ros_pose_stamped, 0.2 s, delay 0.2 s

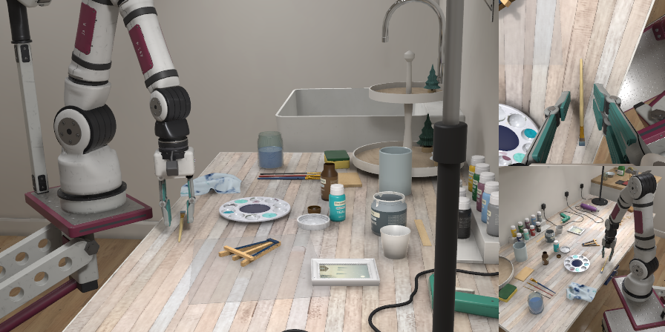R 421 -290 43, 0 0 -100, -85 53 0, 36. Camera -220 -1530 532, 54 80 -27, 82 -57 -4
pose: {position: {x: 0.4212, y: -0.2899, z: 0.0430}, orientation: {x: 0.483, y: -0.876, z: 0.002, w: 0.002}}
gripper: {position: 0.0365}

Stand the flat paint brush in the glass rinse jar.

pose: {position: {x: 0.4222, y: -0.2892, z: 0.0395}, orientation: {x: 0.482, y: -0.876, z: 0.001, w: 0.001}}
